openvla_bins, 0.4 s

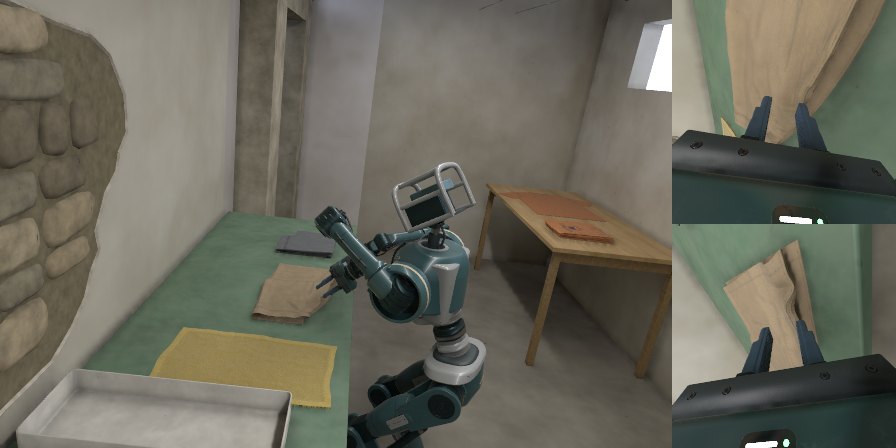R 21 187 2044, -81 54 23, 57 81 10, 32. L -50 249 1835, -80 55 22, 59 79 15, 32. Base. Camera 866, 10 -95 -31

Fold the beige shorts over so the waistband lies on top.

128 104 120 126 141 92 88 129 105 116 127 141 92 88 128 128 128
